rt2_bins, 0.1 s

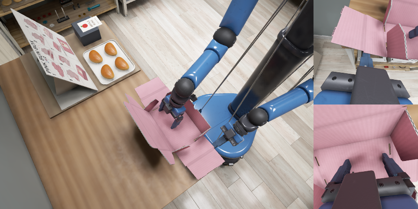R 585 -47 918, 27 0 -96, 0 -100 0, 94. L 482 175 905, 81 -6 -58, -8 -100 -1, 0. Base. Camera 868 263 1866, -26 -37 -89, -84 54 2

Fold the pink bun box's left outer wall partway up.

0 128 128 128 128 128 128 0 128 123 138 129 135 118 255 128 128 128
